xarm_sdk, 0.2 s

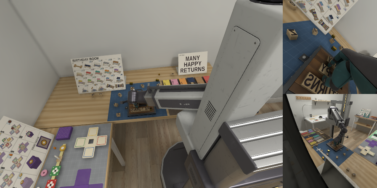R 412 402 33, -1 -9 -100, 99 -14 0, 15, tips 16 21 121, 17 68 123, 7 33 70, -8 28 64, -17 31 57. Base. Camera -271 419 848, 69 -6 -72, -17 -98 -8
arm.set_servo_cartesian([411.8, 402.5, 32.7, -179.9, 5.1, 82.1])
arm.set_gripper_position(134)
arm.move_thumb(16.4, 21.0, 121.1)
arm.move_index(16.8, 68.4, 123.2)
arm.move_middle(6.7, 32.8, 70.2)
arm.move_ring(-7.8, 28.2, 64.4)
arm.move_little(-17.2, 30.9, 56.7)
base.move(0.0, 0.0, 0.0)

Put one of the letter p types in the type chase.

arm.set_servo_cartesian([411.8, 402.5, 32.9, -179.9, 5.1, 82.1])
arm.set_gripper_position(145)
arm.move_thumb(16.4, 20.0, 122.1)
arm.move_index(16.8, 68.3, 123.7)
arm.move_middle(6.7, 32.4, 70.9)
arm.move_ring(-8.0, 28.1, 63.6)
arm.move_little(-16.6, 31.0, 57.2)
